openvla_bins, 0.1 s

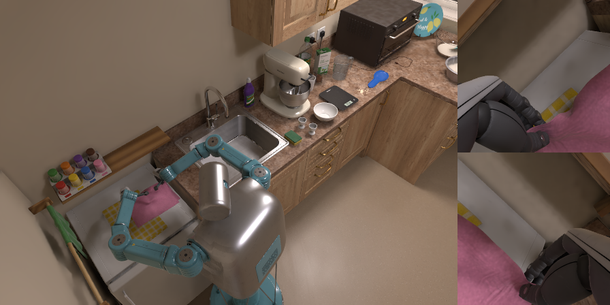R -384 167 1857, 0 59 80, -63 -63 46, 0, tips 15 39 123, 21 54 125, 4 54 125. L -534 259 1778, -1 60 80, 63 62 -46, 1, tips 16 -39 123, 22 -53 125, 4 -55 125. Base. Camera 2399, -6 -66 -75

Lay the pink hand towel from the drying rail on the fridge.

124 128 136 130 127 129 0 128 128 128 128 128 128 128 128 128 124 127 135 129 128 128 1 128 128 128 128 128 128 128 128 128 128 128 128
